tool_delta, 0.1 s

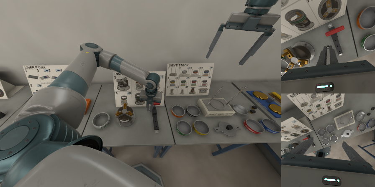R 403 209 435, 0 100 0, 87 0 -49, 128. L 61 563 380, 1 100 1, 98 -1 -22, 12. Base. Camera 682, 0 72 69, 100 0 0

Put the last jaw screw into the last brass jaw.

R500499500500500500500 L495438466501500490488 B500500500
